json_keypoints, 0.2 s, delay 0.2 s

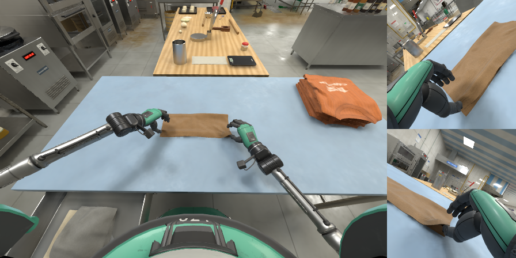R 483 -178 836, 65 33 -69, 68 15 72, 26, tips 15 26 125, 21 67 126, 4 67 125, -12 68 122, -28 70 109. L 502 144 853, 21 -20 -96, -85 45 -28, 48, tips 15 -15 124, 21 -78 125, 4 -78 125, -12 -79 122, -27 -81 109. Base. Head 0 48. Camera 113 0 1334, 61 0 -79, 0 -100 0
{"right": {"points": [404.9, -217.7, 918.2, 467.0, -181.3, 819.5, 498.3, -174.4, 852.4], "thumb": [14.7, 26.4, 124.6], "index": [20.9, 67.3, 125.6], "middle": [3.9, 67.3, 125.4], "ring": [-12.2, 67.9, 121.8], "little": [-27.6, 69.8, 109.2]}, "left": {"points": [476.5, 168.0, 967.8, 472.9, 159.3, 843.4, 530.7, 128.9, 862.5], "thumb": [14.7, -15.2, 124.4], "index": [21.2, -78.2, 125.4], "middle": [4.3, -78.3, 125.4], "ring": [-12.5, -79.5, 121.7], "little": [-27.3, -80.8, 109.4]}, "base": [0.0, 0.0, 0.000], "head": [0.000, 0.838]}

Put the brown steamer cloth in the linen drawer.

{"right": {"points": [396.1, -230.9, 920.2, 458.2, -194.4, 821.5, 489.5, -187.6, 854.4], "thumb": [14.8, 25.8, 124.7], "index": [20.9, 67.6, 125.6], "middle": [4.0, 67.4, 125.4], "little": [-27.6, 70.0, 109.3]}, "left": {"points": [473.0, 167.6, 990.5, 468.4, 159.3, 865.9, 527.9, 128.1, 885.4], "thumb": [14.8, -14.0, 124.3], "index": [21.1, -78.8, 125.3], "middle": [4.4, -79.0, 125.4], "ring": [-12.4, -80.4, 121.7], "little": [-27.4, -81.4, 109.3]}, "base": [0.1, 0.0, 0.000]}
